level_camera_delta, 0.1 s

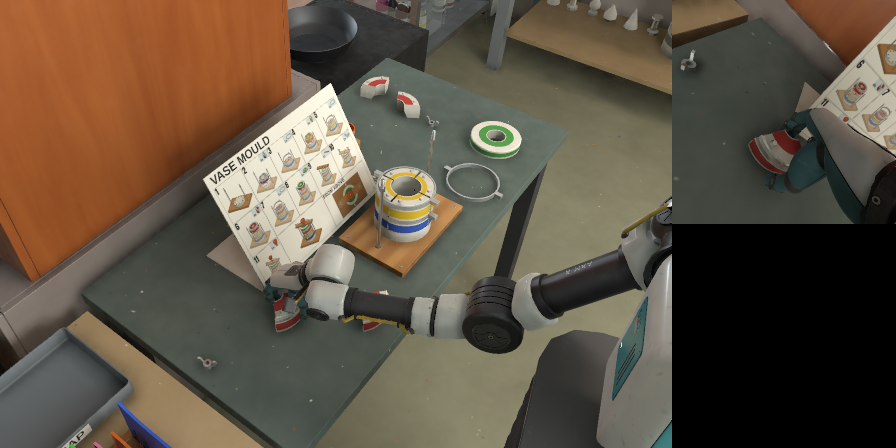R -95 1117 825, 0 100 0, -79 0 61, 64, tips 15 7 125, 24 86 126, 6 86 125, -10 41 66, -21 39 59. Base. Camera 1148, 0 72 69, 100 0 0

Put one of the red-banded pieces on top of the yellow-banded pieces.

R500500500500500500481t500511500i500488500m500488500r500500501l500500500 B500500500
